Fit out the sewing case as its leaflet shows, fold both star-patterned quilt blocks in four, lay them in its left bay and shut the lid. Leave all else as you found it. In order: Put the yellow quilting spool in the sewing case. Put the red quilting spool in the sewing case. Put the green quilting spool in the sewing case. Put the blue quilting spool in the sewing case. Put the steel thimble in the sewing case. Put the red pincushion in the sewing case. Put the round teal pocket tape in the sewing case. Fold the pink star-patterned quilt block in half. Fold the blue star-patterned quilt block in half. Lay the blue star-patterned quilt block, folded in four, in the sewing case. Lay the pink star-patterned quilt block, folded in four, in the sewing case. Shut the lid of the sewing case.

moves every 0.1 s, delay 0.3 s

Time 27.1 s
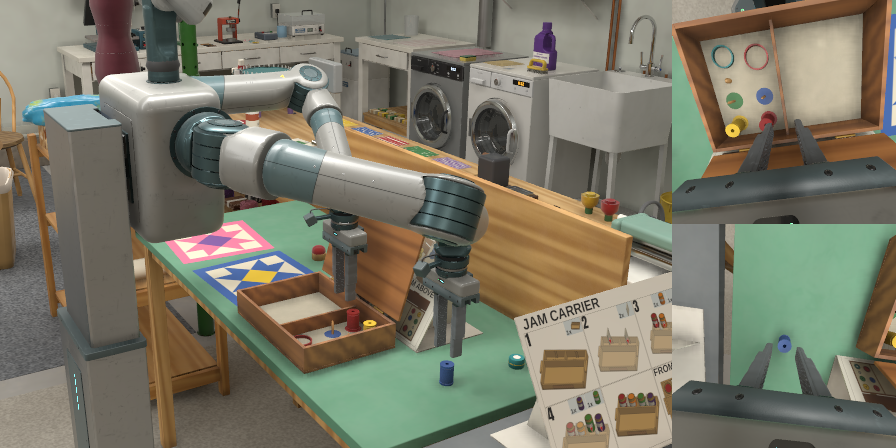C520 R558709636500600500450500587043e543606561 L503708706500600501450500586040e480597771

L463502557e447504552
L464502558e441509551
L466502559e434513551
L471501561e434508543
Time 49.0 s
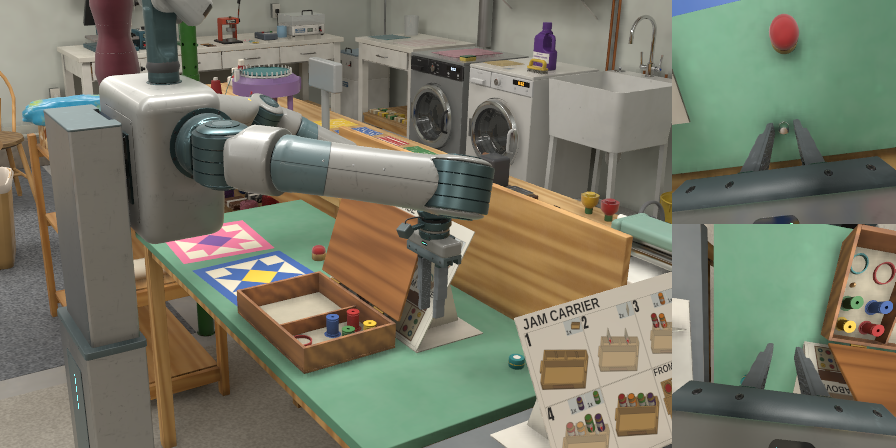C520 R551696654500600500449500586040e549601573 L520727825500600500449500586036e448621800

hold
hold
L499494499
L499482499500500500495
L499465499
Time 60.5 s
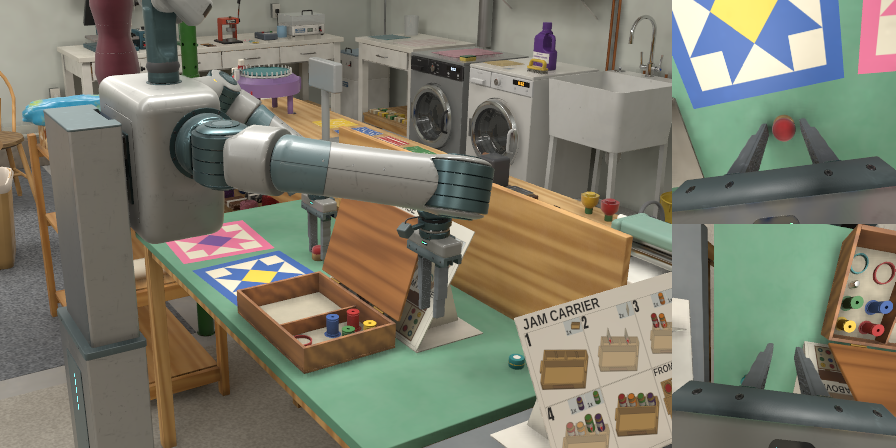C520 R551696654500600500449500586040e549601573 L487726811500600500450500586058e418609817

hold
hold
hold
L499498499
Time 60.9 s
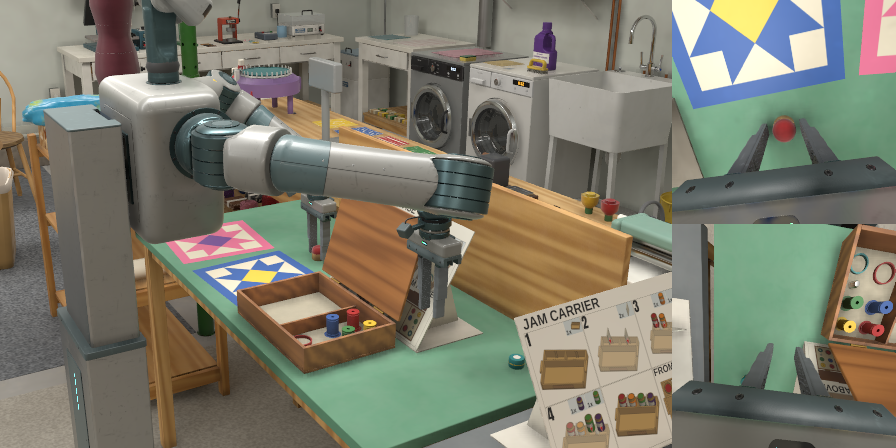C520 R551696654500600500449500586040e549601573 L487726811500600500449500586044e418609817

L500488499
L500475499
L500459500
Re501500502 L499448497e489471504
L498451484
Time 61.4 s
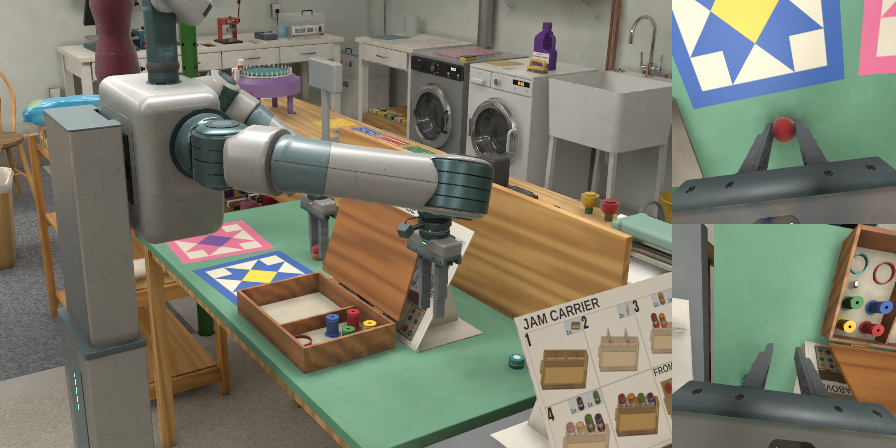C520 R551696654500600500449500586040e549601573 L487725811500600500449500586040e418608817

L496461468
L494478452
L494490442
L493499436e519496495
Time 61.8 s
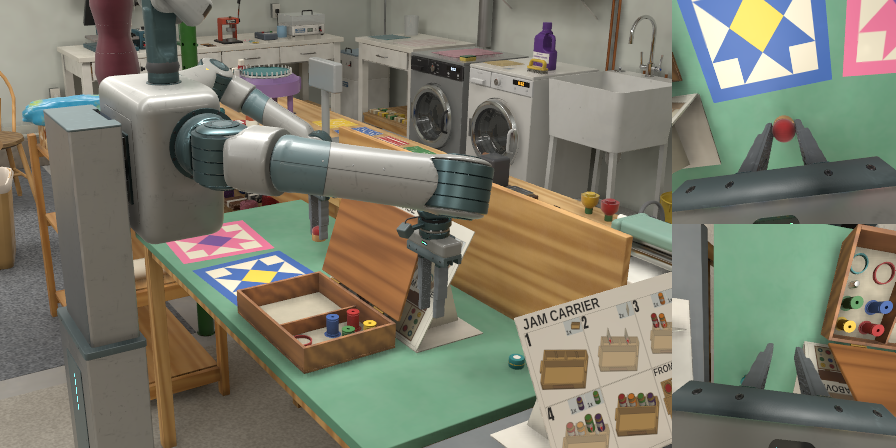C520 R551696654500600500449500586040e549601573 L487709810501600501449500586040e413599819

L493501435
L492501435
L492500435
L492500435
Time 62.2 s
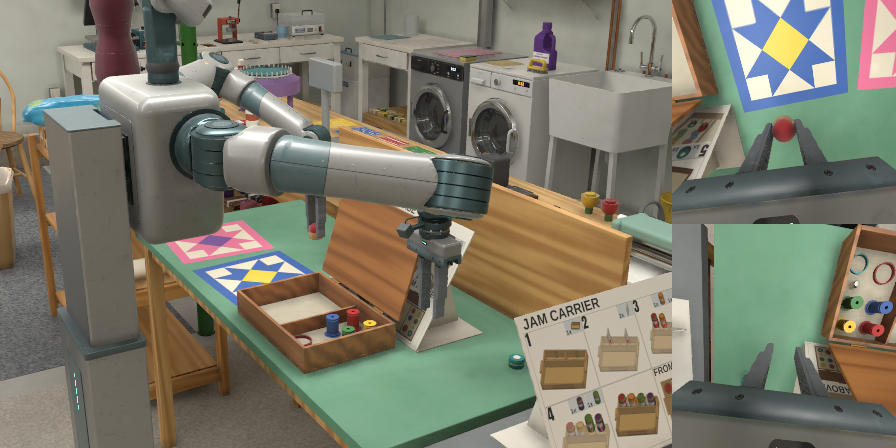C520 R551695654500600500449500586040e549601573 L486703791500600501449499586040e415596818

L493500435e535505487
L492501435e540504484
L493501435
L492501436
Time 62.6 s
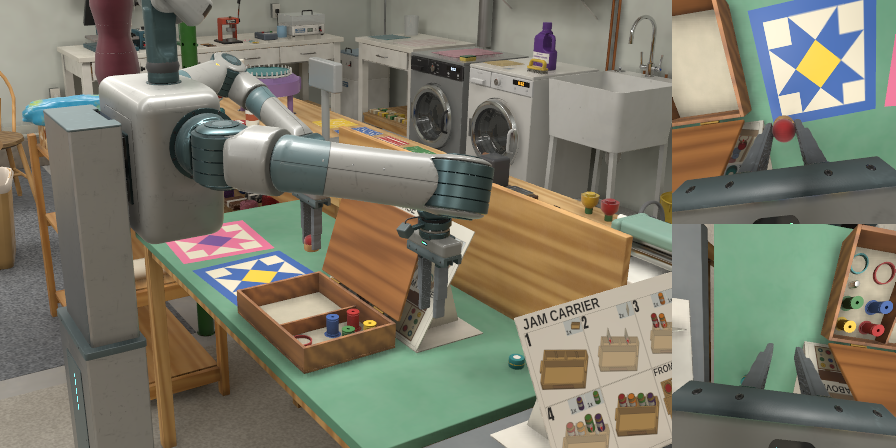C520 R551696654500600500449500586040e549601573 L483703768500600501449499586040e425597815

L492501436
L492500435
L493500435e549513465
L493501435e548514463
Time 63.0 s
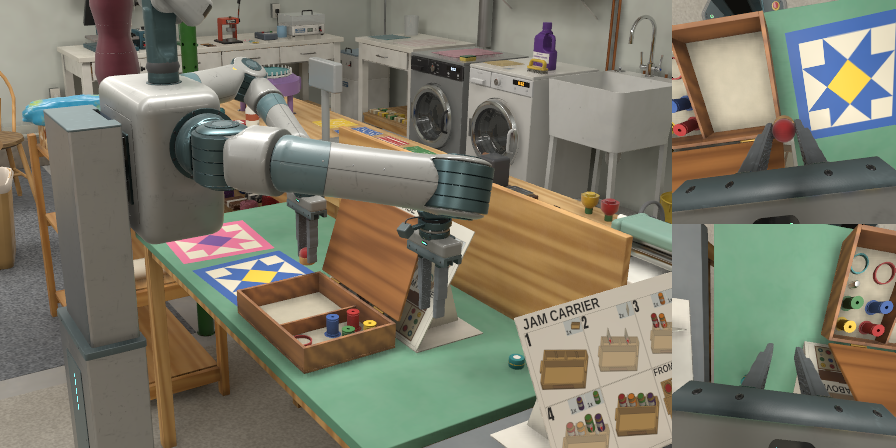C520 R551696654500600500449500586040e549601573 L481703745500600501449499586040e439599809

L493501435e548514458
L492501435e546515455
L492500436
L495500436
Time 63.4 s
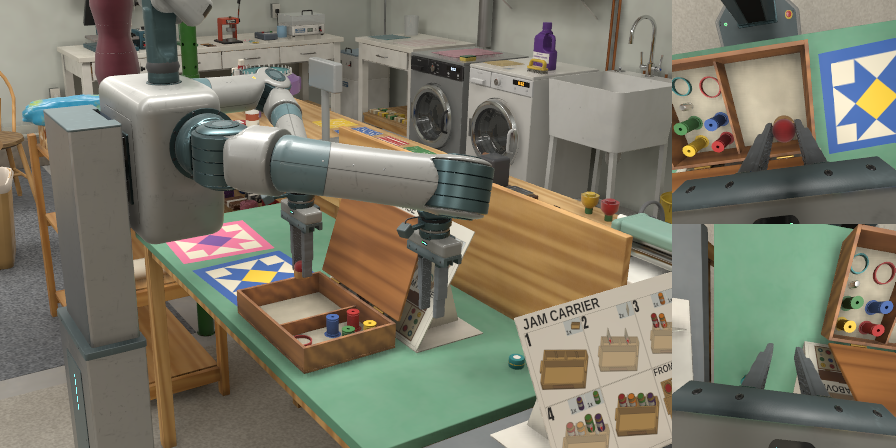C520 R551696654500600500449500586040e549601573 L479703723500600501449499586040e456605797

L498501436
L505506438e534516445
L509512443499501500500e528515448
L509520459
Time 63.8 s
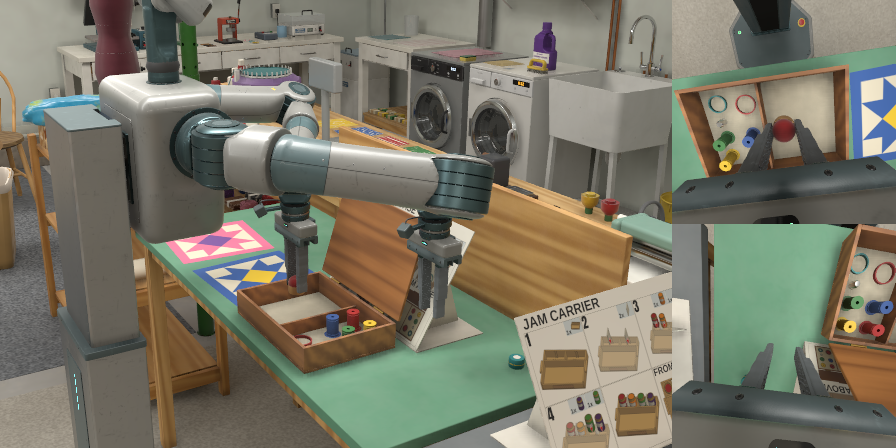C520 R551696654500600500449500586040e549601573 L477703700500600501449499586040e473611780

L505525477
L501520492
hold
L499503500
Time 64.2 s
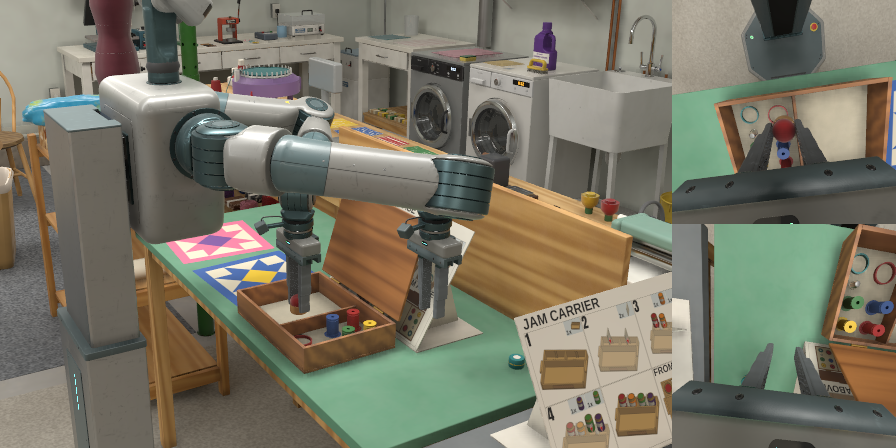C520 R551696654500600500449500586040e549601573 L479706680499600501450499586040e484617760

hold
hold
L499508501
L499515501
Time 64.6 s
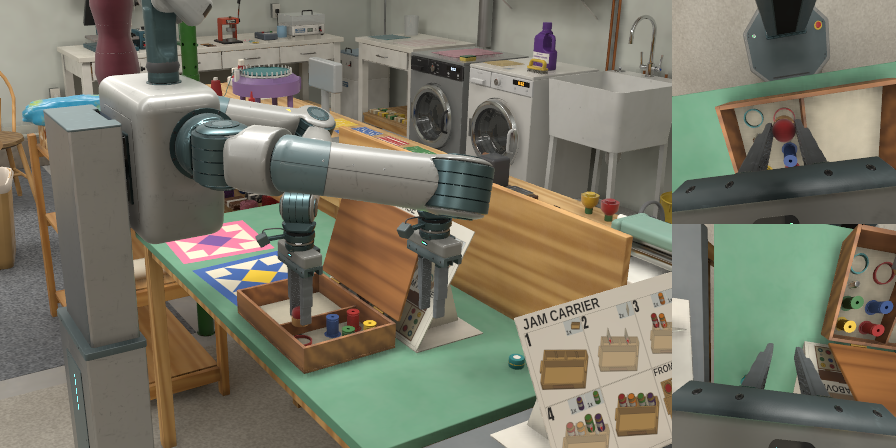C520 R551696654500600500449500586040e549601573 L480711678500600500450500587040e484621758

L498522501
L498525501
L498525500
L499522500
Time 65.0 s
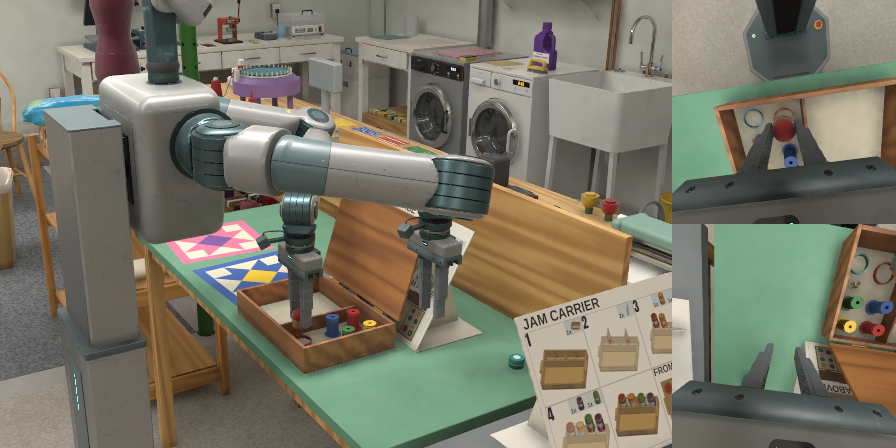C520 R551696654500600500449500586040e549601573 L480713677500600500450500587040e483623758

L499514500
L499507501
hold
hold
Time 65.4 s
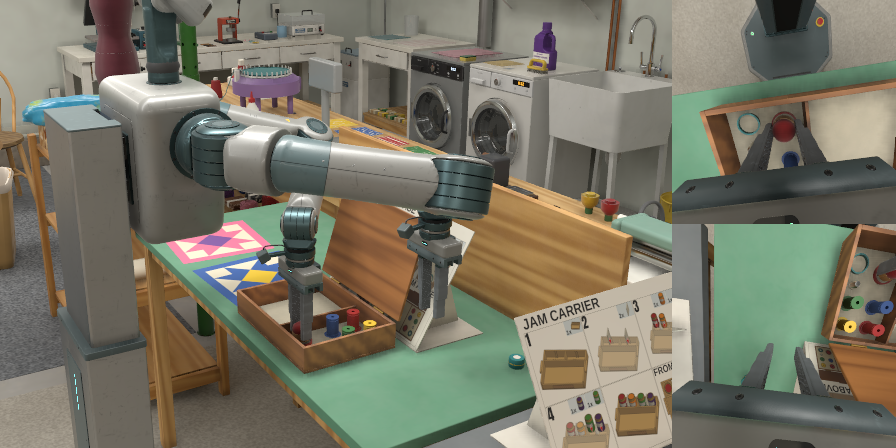C520 R551696654500600500449500586040e549601573 L480722677500600500450500587040e482629758

hold
hold
hold
L498501501
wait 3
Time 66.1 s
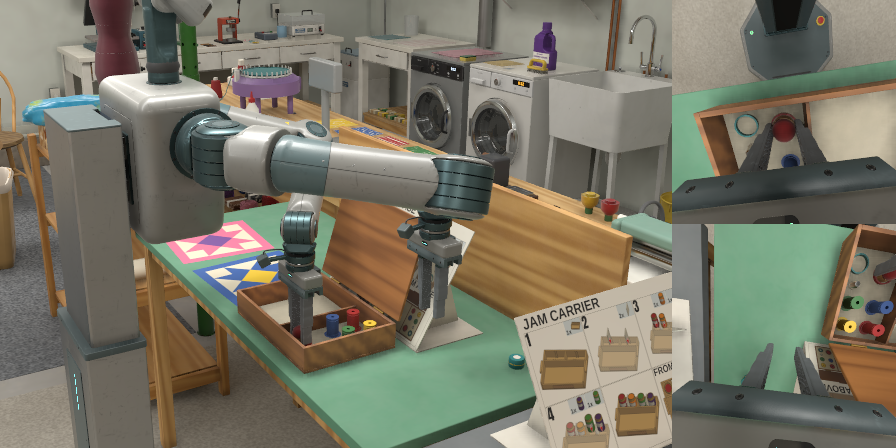C520 R551696654500600500449500586040e549601573 L480723678500600500450500587040e481630758

R499500500500500500513 L499500500500500500510
L499500500500500500508
hold
hold
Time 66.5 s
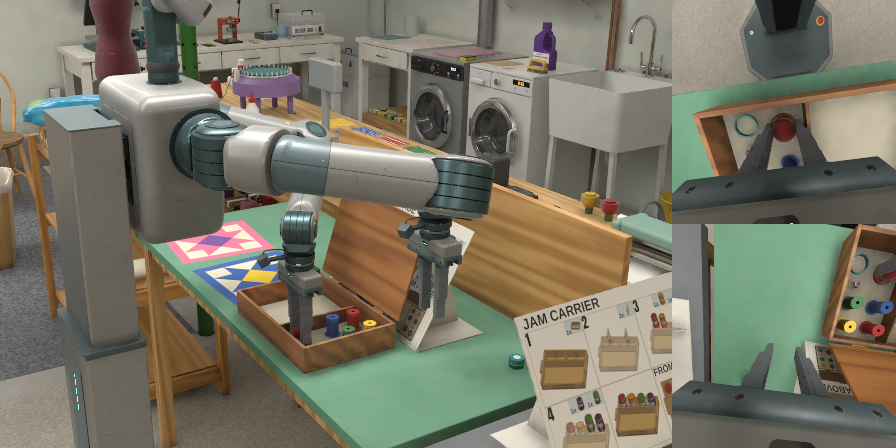C520 R551696654500600500449500586044e549601573 L480723678500600500450500587050e481630758

R501501501 L499499500e502494500
R511505501 L499489500
R524510501 L499476500
R541515501 L499460499500503500500
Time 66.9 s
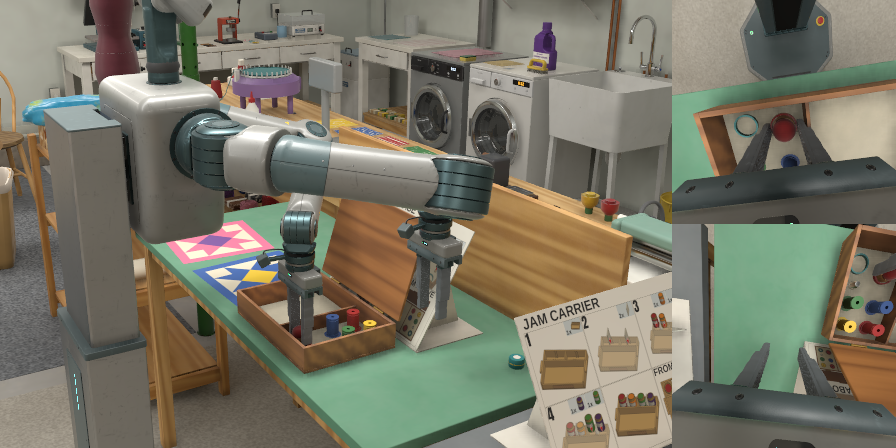C520 R551696654500600500449500586053e549601573 L480723678500600500450500587048e481630758

R554519501 L498451502500507500500
R562522501 L497456514500513500500e502458516
R564522501 L495470530500517500500e493461529
R565522502 L493485546500520500500
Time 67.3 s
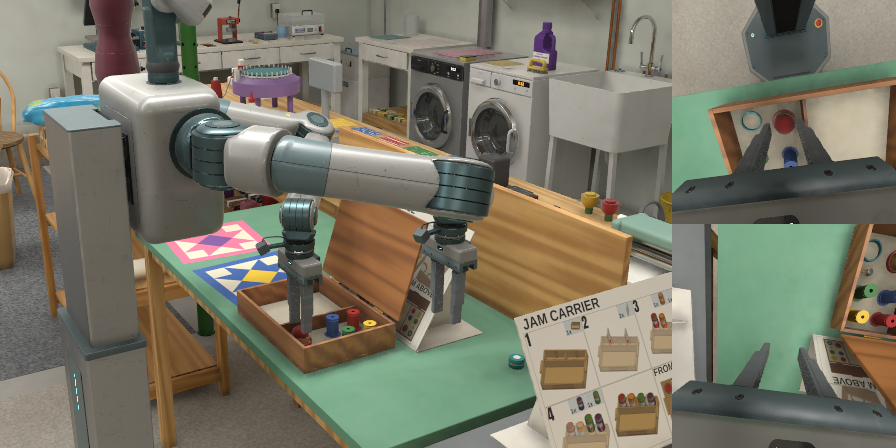C520 R561699654500600500449500586053e550602575 L480714678500600500452500587048e483624758

R563521502 L491494555500522501500
R554519501 L491499560500522501500
R543515501 L491501560500522500500
R526509501 L491501560500522500500e462474548
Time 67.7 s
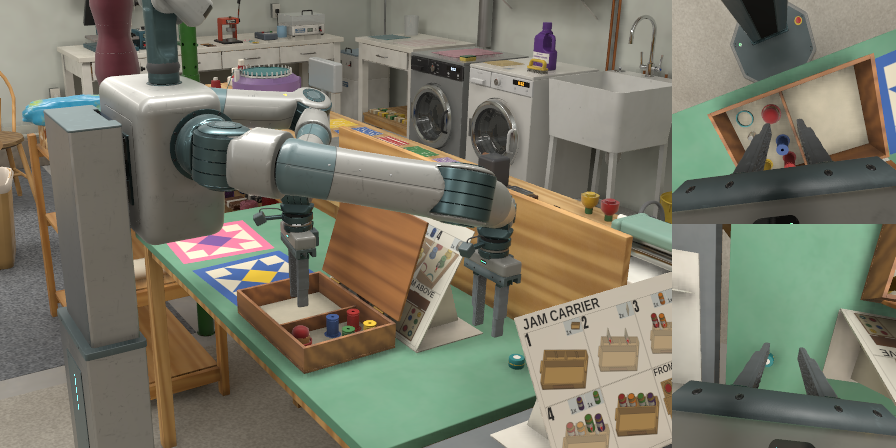C520 R584707654499600500449499586053e552607581 L478703689500600500471500596048e481611767

L491501561501522500500
L491500561501522500500
L491501561501522500500
L491500561500522500500
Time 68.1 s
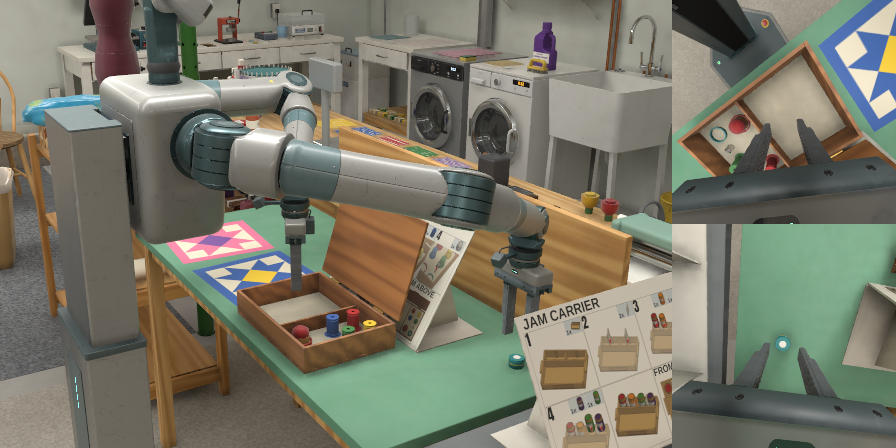C520 R599712655499600500450499586053e553611590 L476703710500600499498501600048e469604785

L492500560500522500500e445489538
L495499559500522500500e440499537
Re501498504 L497499559501523500500e441501532
L501498558501523500500e449496525
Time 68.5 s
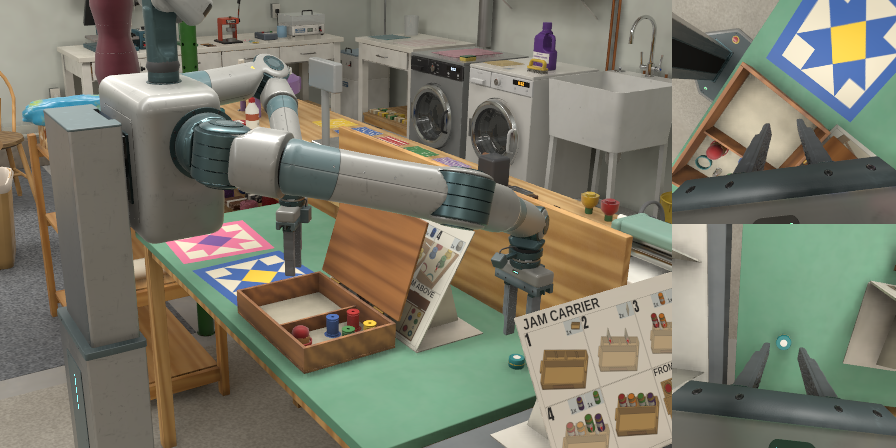C520 R599712655500600500449500586053e553611590 L473703732500600500525501597048e453595800

L505496557501523500500e453499520
L509496556501522500500e459497516
R499501499 L513495555500522500500
L518493554500522500500
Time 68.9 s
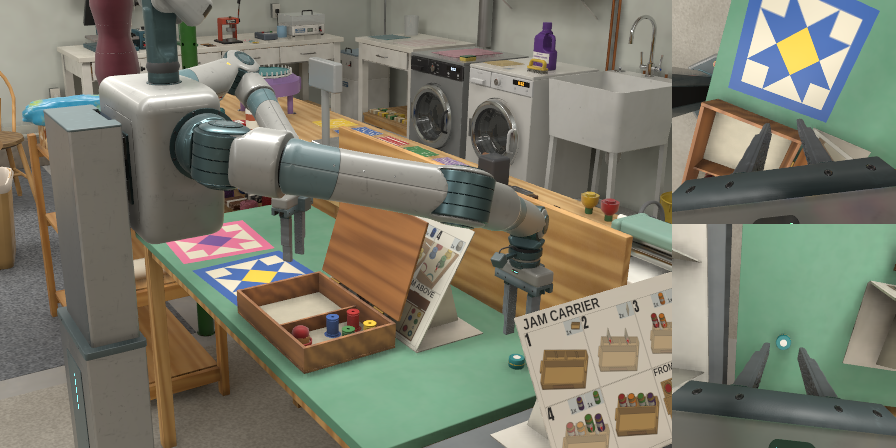C520 R599712655500600500449500586053e554611590 L473702752500600500550500586048e432595812

L521491553500523500500
L525490552501523499500
L526490550501522499500
L524491542501518499500
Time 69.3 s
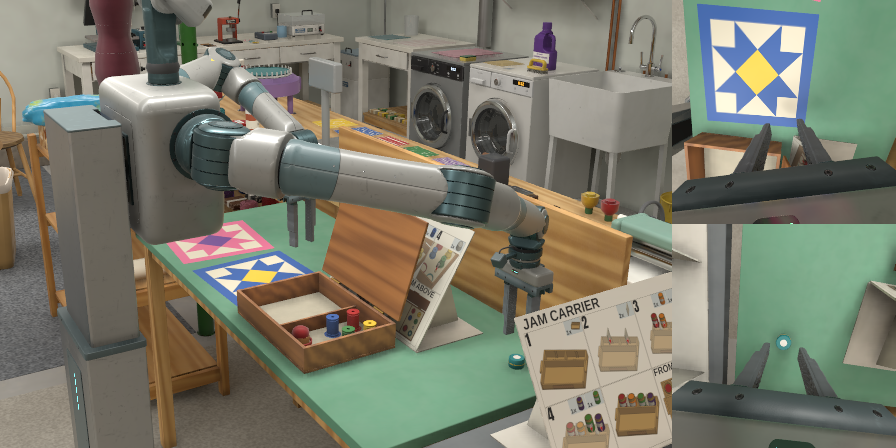C520 R599712655500600500449500586053e554611590 L478700772499600499572501570048e419593817

L519492532501514500500e506494498
L512495518501509500500
L505498508
hold
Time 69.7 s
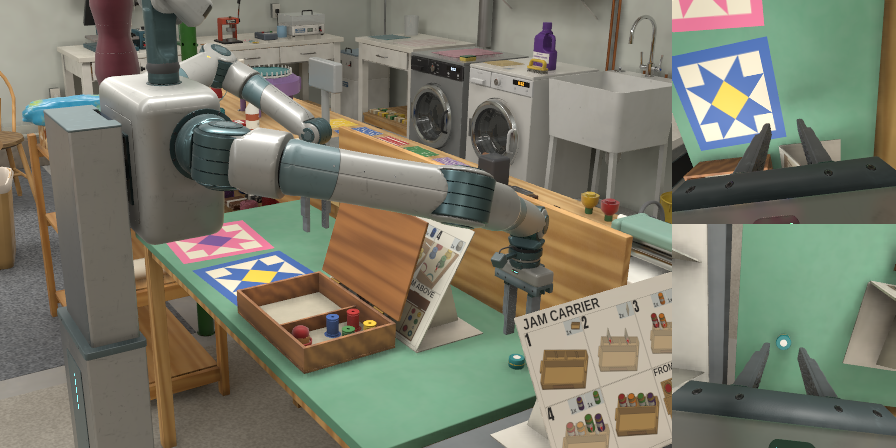C520 R599712655500600500449500586053e554611590 L487696789500600499587501550048e417591818

hold
hold
hold
hold
hold
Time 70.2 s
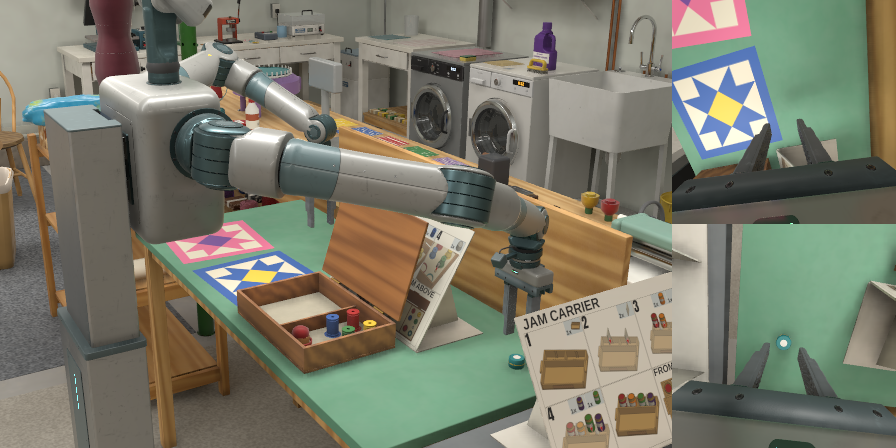C520 R599712655500600500449500586053e554611590 L489695792500600500589500545048e418589817

hold
R499508500 L500501499
R499516499
R499525499
R499529499
R498529499
R499525499
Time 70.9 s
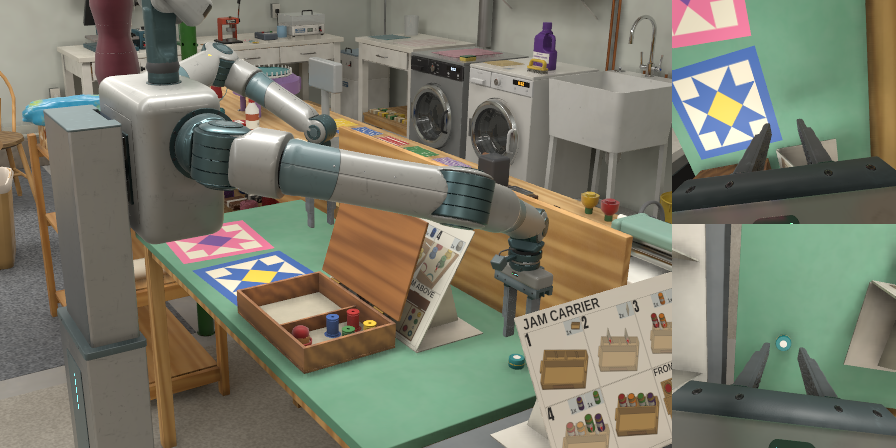C520 R599714655500600500449500586053e553612591 L489696792500600500589500545048e418589817

R499516499
hold
hold
hold
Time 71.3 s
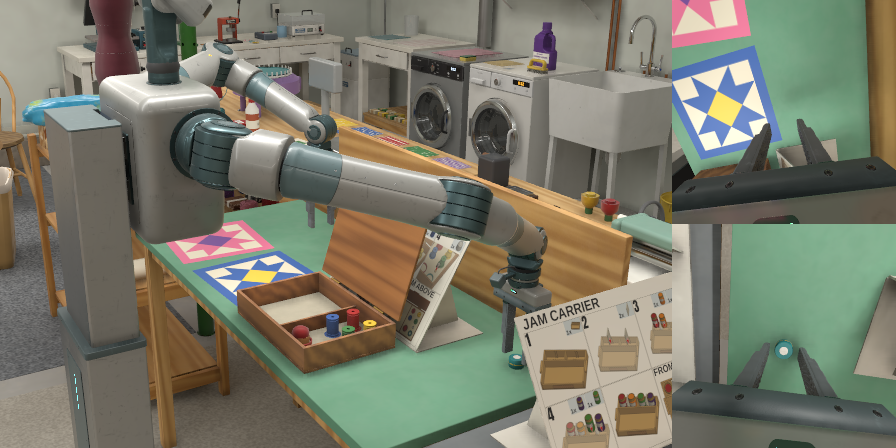C520 R599724654500600500449500586053e553618594 L490696792500600500589500545048e418589817

R499500499500500500476
hold
hold
R499500500
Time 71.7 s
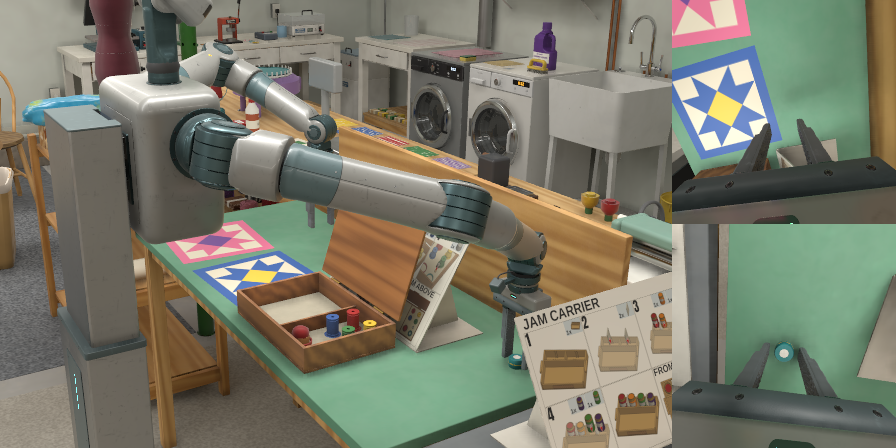C520 R599726654500600500449500586053e553619594 L489696792500600500589500545048e418589817

R498498500
R498488500
R495475500
R484461500500501500500
R470454499499502500500
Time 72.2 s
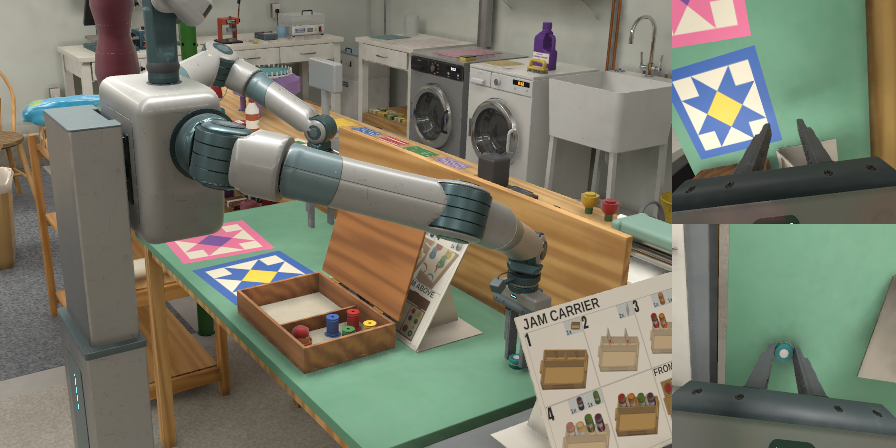C520 R599726654500600500449500586034e553619594 L489696792500600500589500545048e418590817

R454458498499504500500e497470472
R443467498500505500500
R436475498500505501500
R434478498500505501500
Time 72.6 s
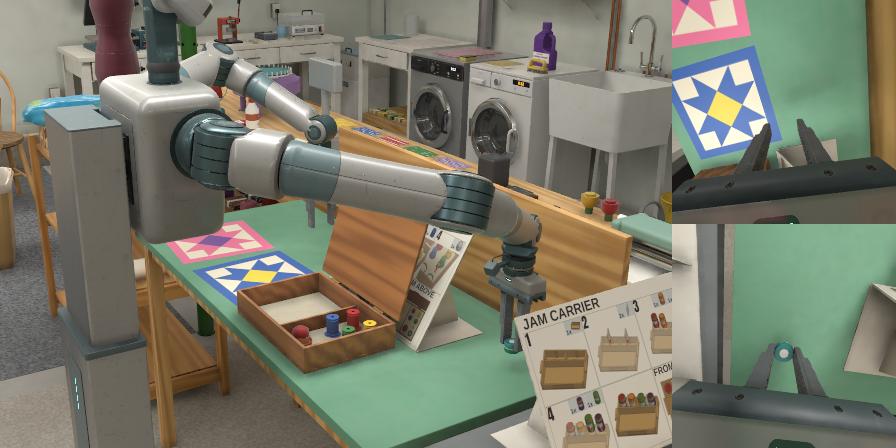C520 R594714655501600500450500587034e553612588 L490696792500600500589500545048e418589817

R433479498500505502500
R435480498500505501500
R444483498500505501500e497491491
R455487498
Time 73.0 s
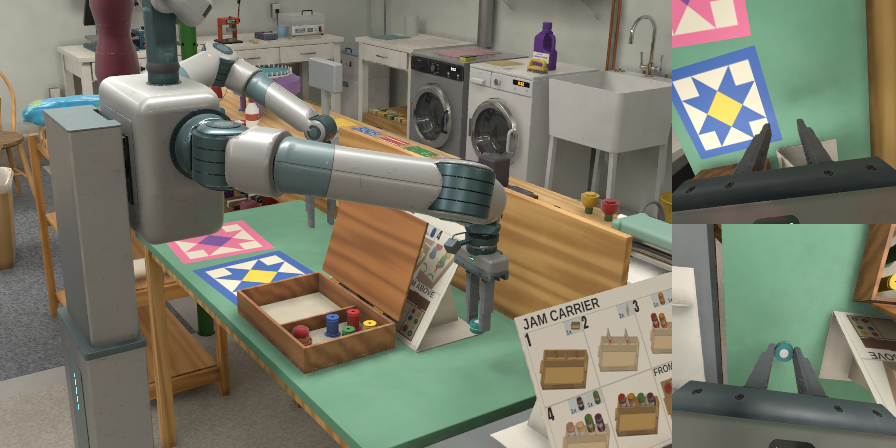C520 R574703654501600500456501590034e551604578 L489696792500600500589500545048e418590817

R472493499
R486498499500501501500
hold
hold
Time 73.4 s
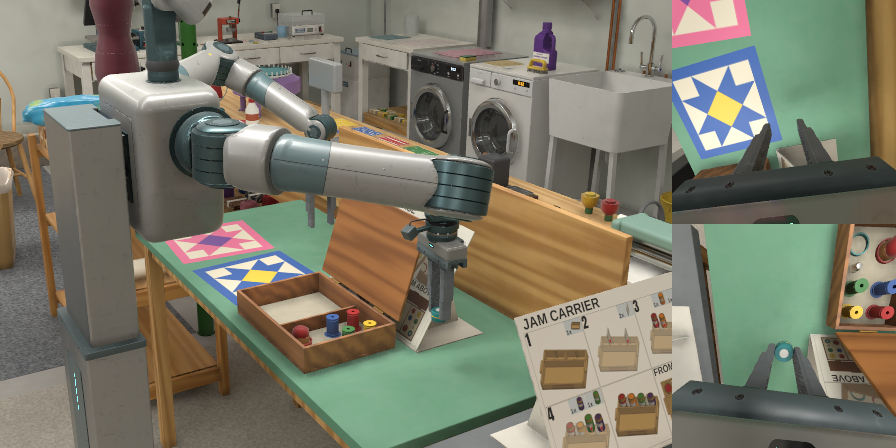C520 R554696654501600500461500592034e549601573 L490695792500600500589500545048e418589817

hold
B499503497
B494510489
B488522478
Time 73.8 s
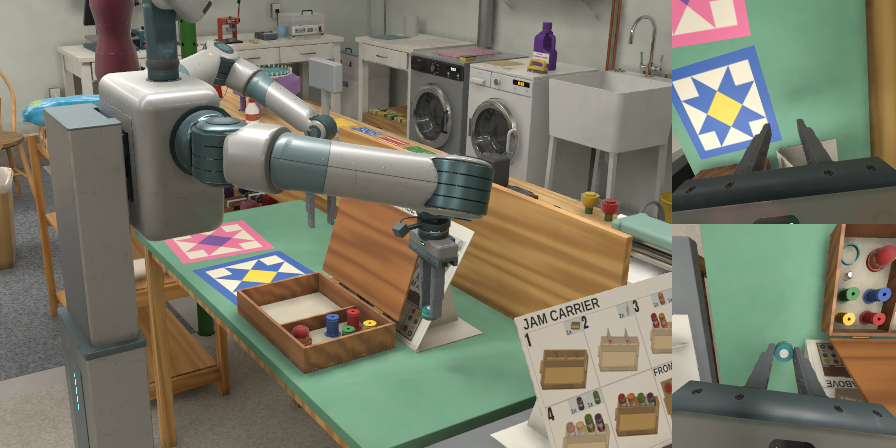C520 R550696653500600500462500592034e549601573 L490696792500600500589500545048e419589817

B482533468
B478543459
B474550451
B472554446
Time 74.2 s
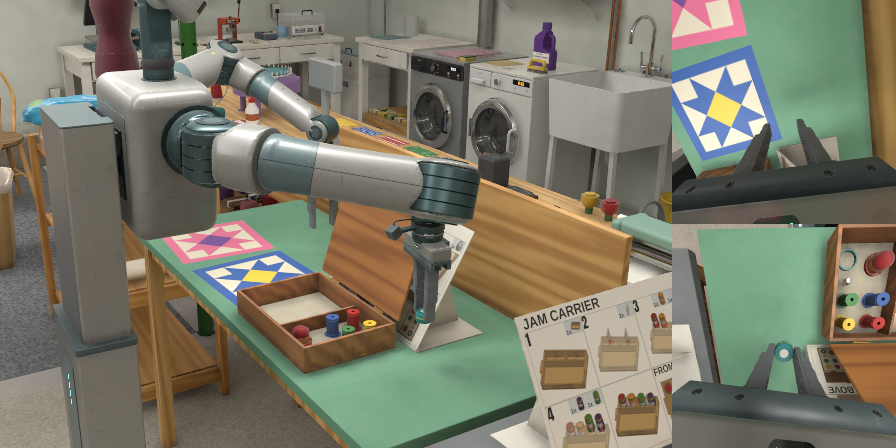C520 R545696650500600500466500594034e542601571 L490696791499600501591500541048e420589819

B472556444
B473556444
B474553447
B476547452
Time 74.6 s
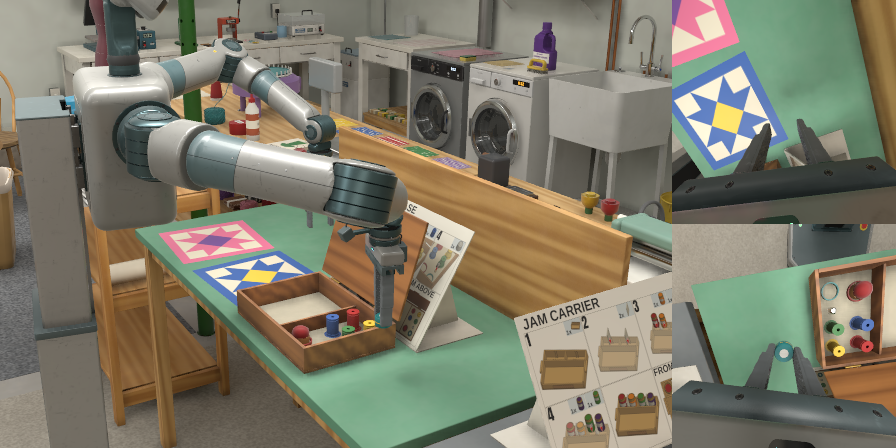C520 R522696643500600500480500598034e510601565 L489696791500600500596500527048e424589828

B479540460
B484531470
R503503497500500501500 B490518481
L500500498500500500500 B496507492
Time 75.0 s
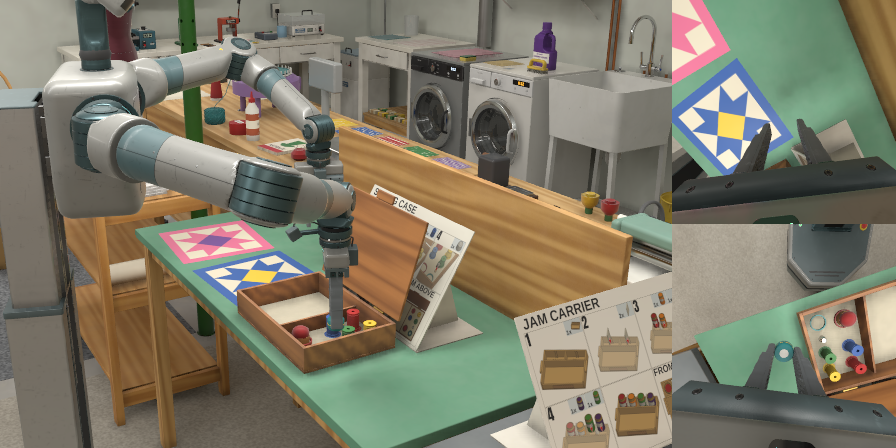C520 R498695640501600500496500600034e473601564 L488695791500600500599500512048e431589837

hold
hold
hold
R498500501
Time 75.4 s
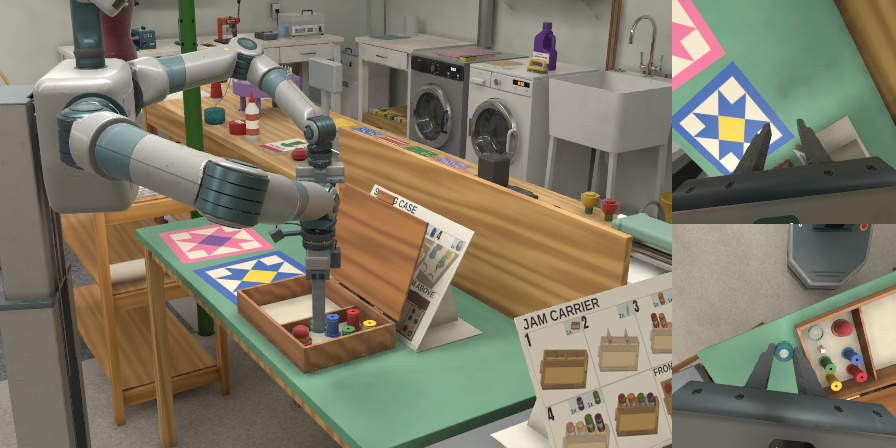C520 R491696639500600500500500600034e459601565 L489696791500600500600500507048e434589841

hold
hold
hold
hold
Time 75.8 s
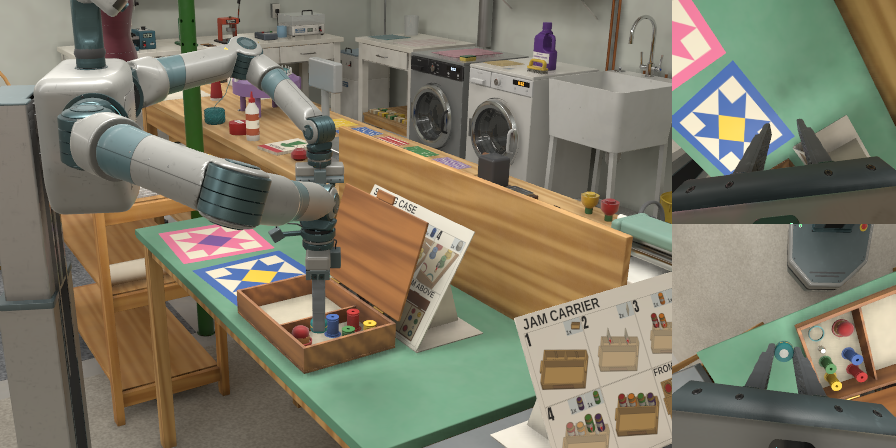C520 R491696639500600500500500600034e459601565 L489696790500600500600500507048e433589841

R497505507
R495511515
R493519526
R492525535
R490530540
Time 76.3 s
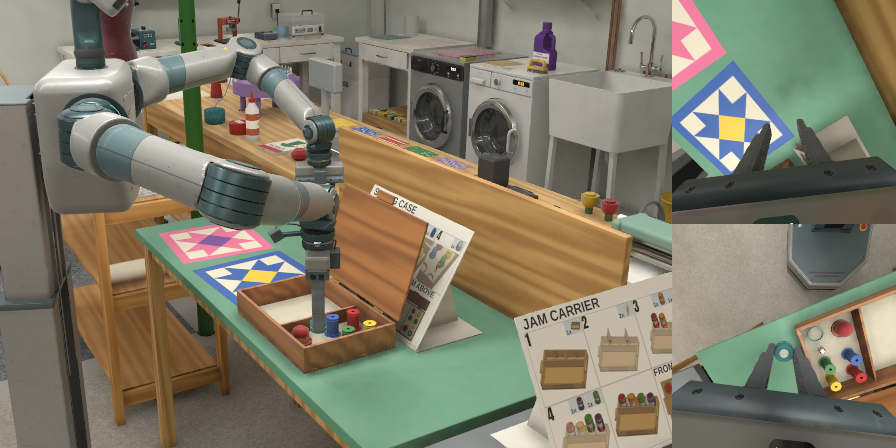C520 R491697641500600500500500600034e460602567 L489696790500600500600500507048e433589841

R490530541
R491525534501499499500
R493519526
R495511514
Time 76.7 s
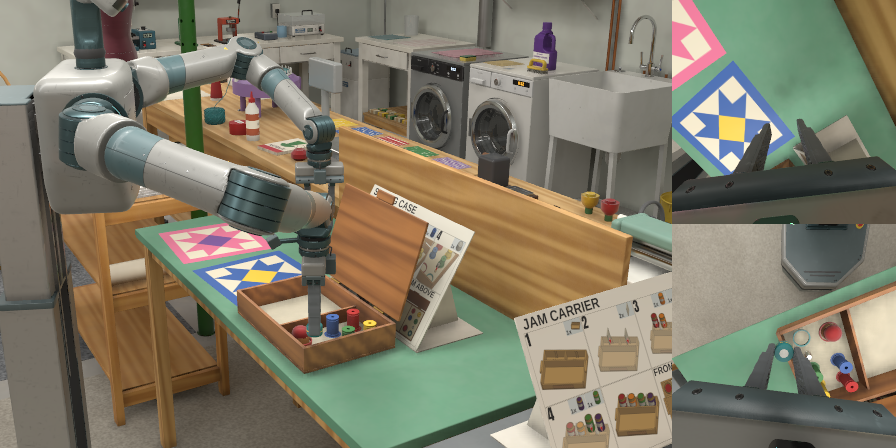C520 R488705652500600499500501600034e466607574 L489696791500600500600500507048e433589841

R497505506
R499501501500500500500
hold
hold
